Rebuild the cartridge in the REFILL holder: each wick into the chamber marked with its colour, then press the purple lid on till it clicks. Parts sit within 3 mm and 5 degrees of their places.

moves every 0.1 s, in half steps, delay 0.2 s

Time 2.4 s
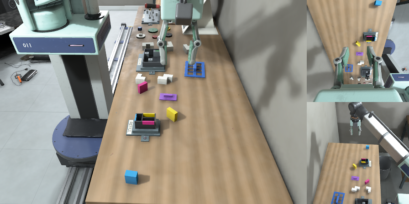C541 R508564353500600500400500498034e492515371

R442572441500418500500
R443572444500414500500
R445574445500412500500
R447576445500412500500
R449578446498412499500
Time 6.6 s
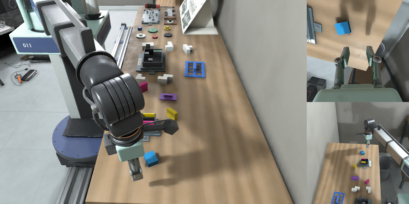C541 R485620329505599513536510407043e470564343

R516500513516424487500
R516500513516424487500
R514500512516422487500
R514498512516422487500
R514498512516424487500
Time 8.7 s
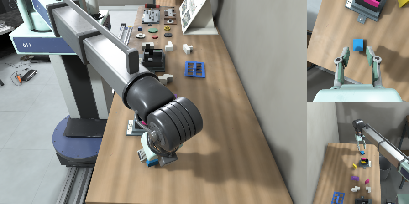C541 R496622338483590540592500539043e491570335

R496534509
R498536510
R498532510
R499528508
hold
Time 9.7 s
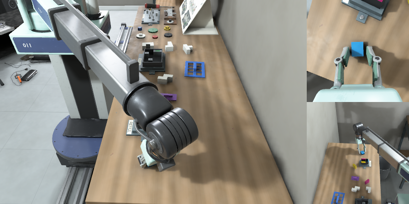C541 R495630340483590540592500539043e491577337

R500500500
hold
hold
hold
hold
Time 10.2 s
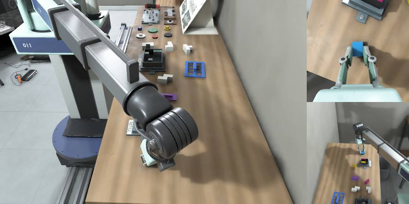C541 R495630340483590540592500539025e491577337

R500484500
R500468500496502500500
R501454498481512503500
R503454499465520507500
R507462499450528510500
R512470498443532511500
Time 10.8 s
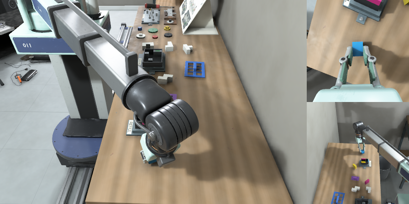C541 R495623340483593532594506533025e490571340

R514480497442534510500
R519484497442534510500
R522490498442532510500
R524494499441532512500
R526496500441532512500
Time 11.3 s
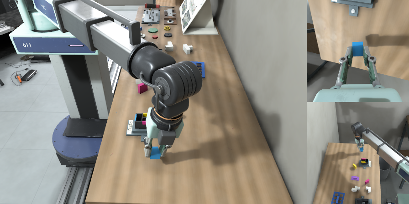C541 R498620339480598501598520508025e493564358

R526498500441534512500
R524498499442534510500
R524498499442532510500
R526496500442532510500
R526496500441532512500
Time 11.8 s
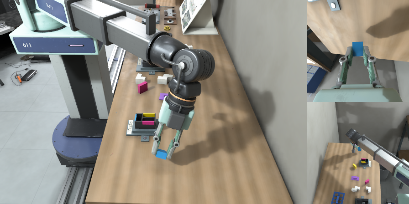C541 R503619339469590469594524477025e503567374

R526498500441534512500
R523500501441534512500
R523502501442534510500
R521506502442532510500
R521514502442532510500
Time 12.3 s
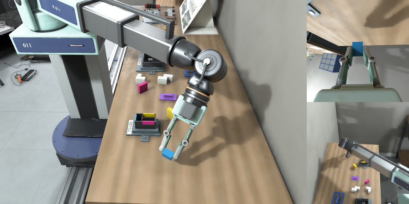C541 R508619339451566444582515445025e515578386

R516526502443530511500
R513538501458524508500
R506544500474514506500
R502540501
R500532500
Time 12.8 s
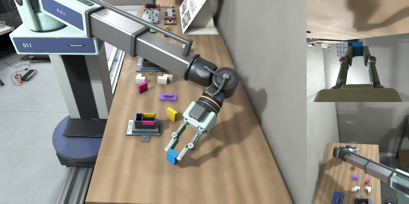C541 R511624339438545436572500430025e526594390

hold
hold
hold
hold
R500500500500500500517
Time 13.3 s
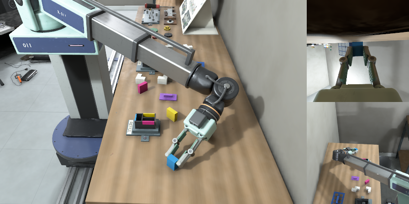C541 R511628339437544436571500430025e527598390

hold
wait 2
R500498500
R500484500
R500466500501502498500
R500450500500506494500
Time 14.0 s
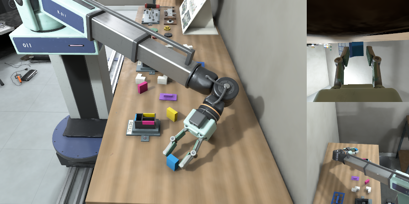C541 R511628339437544436571500430042e527598390

R499446502500512489500
R499456502499526476500
R499470502499540465500
R499482502501552455500
R499486502500556452500
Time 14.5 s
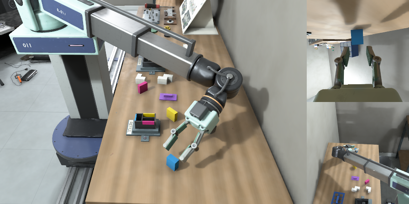C541 R511619340436549441565494424042e527587387

R499488502501558451500
R499490502501558451500
R499492502501558451500
R498492499501558451484
R496494498499556450500
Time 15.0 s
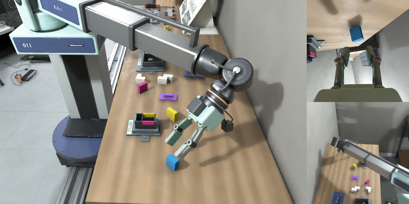C541 R511617340438570466528479406042e526574374

R495494496500556448500
R493496495500556448500
R494498493502558449500
R494500493502558449500
R494502493501558451500
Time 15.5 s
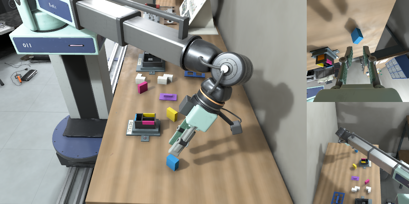C541 R510616339456589487482477404026e515564363

R494502493501556451500
R495502491501556451500
R495508491500550454500
R495512491500540463500
R496512494499526476500
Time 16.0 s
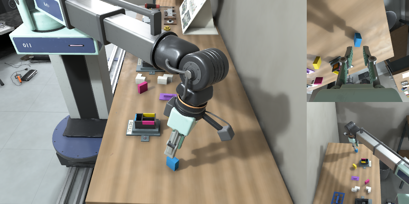C541 R509616338486599499442491419026e498560357

hold
hold
hold
hold
R500514500
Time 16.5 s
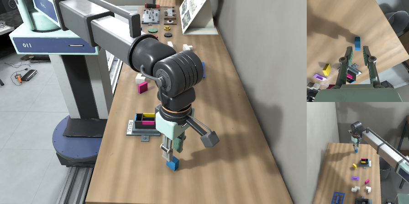C541 R508618337500600500430500429026e492561357

R502528501
R503538499
R503536499
R501524498
R500512500
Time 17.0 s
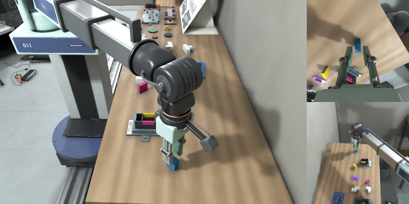C541 R508622337500600500430500429026e493565357

hold
R500502500500500500485
R500500500
hold
hold
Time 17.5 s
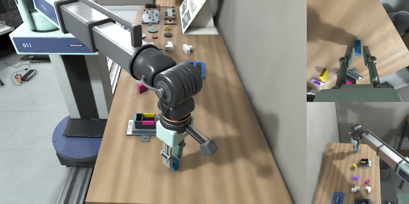C541 R508624337500600500430500429019e493567356

hold
hold
R500482500
R500462500500502500500
R498434504500512500500
R494416510500524500500
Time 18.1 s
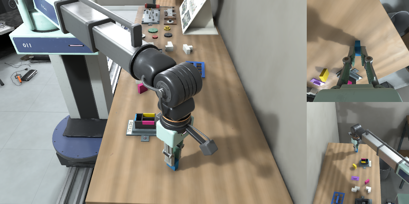C541 R508623337500600500430500429013e493565356

R481420531500540500500
R464434554500552500500
R444460583500566500500
R431480603500576500500
R422494615500582500500
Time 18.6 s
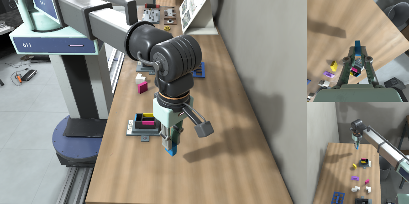C541 R504608344500600500414500450013e488553363

R420500618500582500500
R425504612500568500500
R435508599500552500500
R452514573502530501500
R469520548502516501500
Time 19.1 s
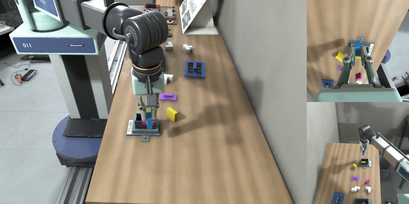C541 R490607364500600499400500495013e473553385

R483518525
hold
hold
hold
hold
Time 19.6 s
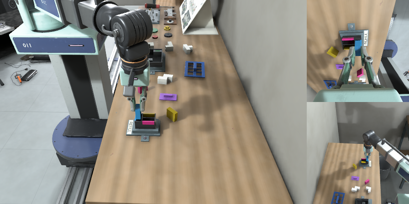C541 R485610372500600500400500505013e469555391

R502504501
R502508501
R502512501
R502516501
hold
hold
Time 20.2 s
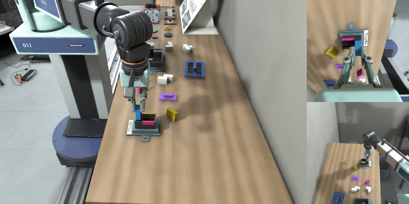C541 R485612372500600500400500505013e469556391

hold
hold
R500512500
R500524500
R500534500
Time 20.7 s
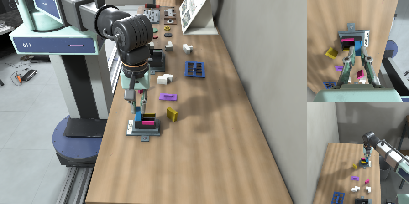C541 R485613372500600500400500505013e469557391

R500534500500500500510
R500526500
hold
hold
hold
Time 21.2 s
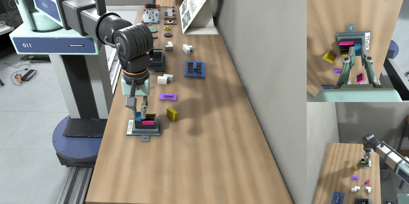C541 R485619372500600500400500505023e469562391

hold
R502488501
R507478503500496500500
R524472510500482500500
R542474518500464500500
R561482525500446500500
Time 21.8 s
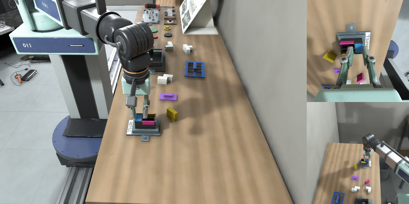C541 R487616373500600500400500500023e470560392

R570490529500432500500
R576496532501424498500
R578500531501422498500
R578504531501426498500
R575510529500434500500
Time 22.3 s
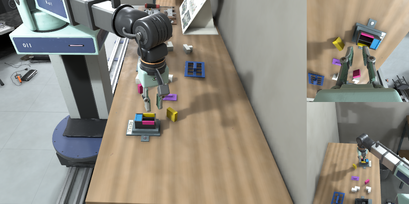C541 R499614378500600500408500460023e482558395

R557518524500454500500
R541522517500472500500
R520518508
hold
R504504502
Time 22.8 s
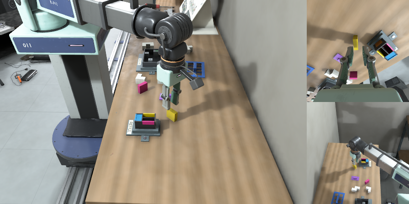C541 R510617382500600500425500433023e491561399

hold
hold
R500514500
R500528500
R502536501
R502536501
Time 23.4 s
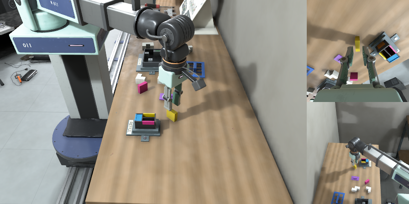C541 R511618383500600500426500433023e492562399

hold
R500514500
hold
R500502500500500500486
hold
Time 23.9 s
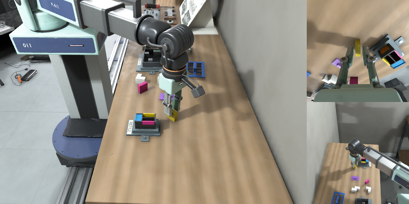C541 R511624383500600500426500433023e492566399

hold
hold
hold
hold
hold
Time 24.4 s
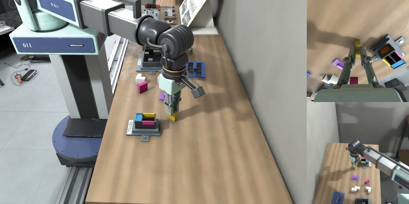C541 R511624383500600500426500433010e492566399

hold
R500484500
R500466500500496500500
R498440499500480500500
R494426498500458500500
R480424492500438500500
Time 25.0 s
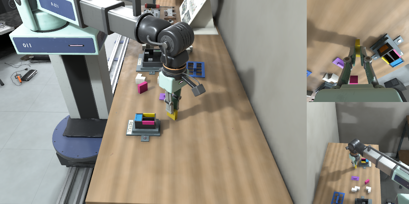C541 R511620383500600500427500431010e492563399

R464434483500426500500
R445454475500420500500
R433474468500418500500
R426492465500426500500
R426504465500436500500
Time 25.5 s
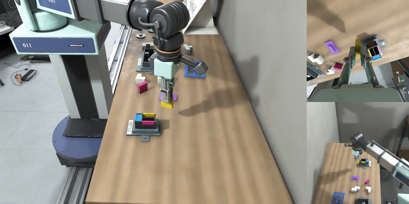C541 R504608379500600500467500406010e485553396

R440514473500458500500
R458520480500476500500
R479516489
R490510494
R496504498
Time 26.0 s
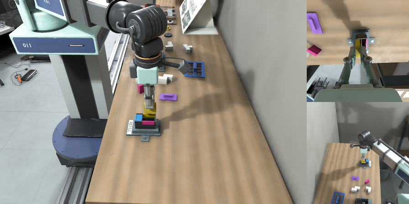C541 R493610374501600500495500400010e476555392

hold
hold
R500502500
R500506500
R498512499
R500514500
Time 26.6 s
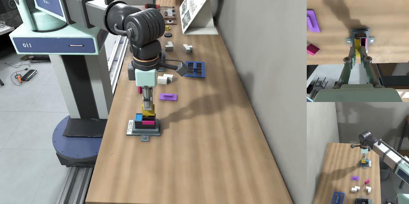C541 R492611374500600500496500400010e475555392

R500512500
hold
hold
hold
R500512500
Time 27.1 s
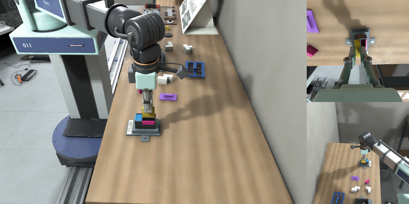C541 R492613374500600500495500400010e475557392

R500524500
R500534500
R500534500500500500510
R500524500
hold
R500504500
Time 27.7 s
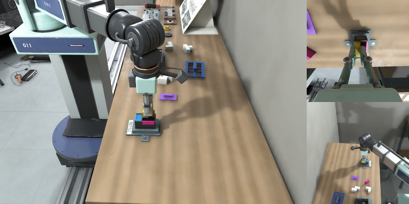C541 R492618374500600500495500400011e475562392

hold
hold
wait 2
R498488504500500500503
R496476514500496500500
R495470543500486500500
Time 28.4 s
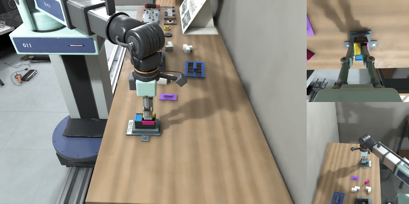C541 R492619374500600500495500400021e475562392

R489474578500470500500
R486484611500452500500
R483492634500436500500
R483496645500426500500
R481500648500422500500
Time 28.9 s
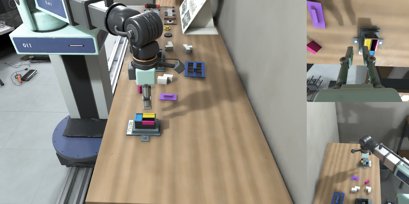C541 R491614386500600500512500401024e472558406

R483504640500428500500
R483510628500440500500
R488518597500460500500
R491524563
R495520533
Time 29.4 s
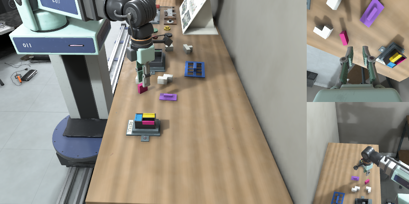C541 R487615414500600499557499418024e467559431

hold
hold
R499502502
hold
hold
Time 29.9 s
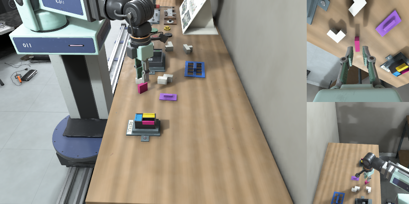C541 R487618420500600500561500421024e466561434

R500514500500498500500
R498528499
R498536499500496500500
R498534499
R497524501
hold
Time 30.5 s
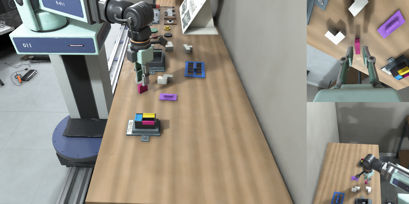C541 R486622420500600500563500422024e466565434

hold
R500500500500500500486
hold
hold
hold
